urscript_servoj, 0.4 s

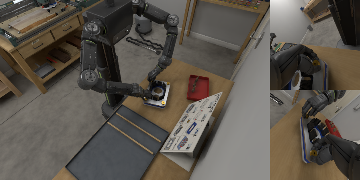R joints 61 54 -101 99 85 -26 -31, 435 -166 903, 0 -1 -100, 36 93 -1, 16, tips 11 26 104, 20 52 105, 7 56 106, -8 34 48, -18 34 43. L joints 70 25 -113 89 112 -43 -79, 375 19 901, 1 1 -100, 57 82 1, 16, tips 13 -25 104, 20 -52 104, 5 -55 105, -8 -34 48, -18 -34 43. Torso joints 884. Base. Camera 831 -752 1873, -40 48 -78, 80 59 -5
servoj([1.0570, 0.9434, -1.7618, 1.7300, 1.4803, -0.4469, -0.5373]) # right
rq_move(205) # right
set_thumb([0.011, 0.026, 0.104]) # right
set_index([0.020, 0.052, 0.105]) # right
set_middle([0.007, 0.056, 0.106]) # right
set_ring([-0.008, 0.034, 0.048]) # right
set_little([-0.018, 0.034, 0.043]) # right
servoj([1.2304, 0.4402, -1.9787, 1.5535, 1.9629, -0.7529, -1.3844]) # left
rq_move(205) # left
set_thumb([0.013, -0.025, 0.104]) # left
set_index([0.020, -0.052, 0.104]) # left
set_middle([0.005, -0.055, 0.105]) # left
set_ring([-0.008, -0.034, 0.048]) # left
set_little([-0.018, -0.034, 0.043]) # left
set_torso([0.884])
set_base([0.000, 0.000, 0.0000])

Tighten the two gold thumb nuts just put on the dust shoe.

servoj([0.6554, 0.9554, -1.3579, 1.9326, 0.4201, -0.7300, 0.7725]) # right
rq_move(253) # right
set_thumb([0.017, 0.039, 0.100]) # right
set_index([0.019, 0.044, 0.103]) # right
set_middle([0.005, 0.047, 0.102]) # right
set_ring([-0.008, 0.035, 0.047]) # right
set_little([-0.018, 0.035, 0.043]) # right
servoj([1.2366, 0.2334, -1.9733, 1.3209, 2.0287, -1.1969, -1.9626]) # left
rq_move(252) # left
set_thumb([0.013, -0.040, 0.099]) # left
set_index([0.019, -0.048, 0.103]) # left
set_middle([0.005, -0.047, 0.103]) # left
set_ring([-0.009, -0.036, 0.047]) # left
set_little([-0.018, -0.035, 0.043]) # left
set_base([0.000, 0.000, 0.0001])
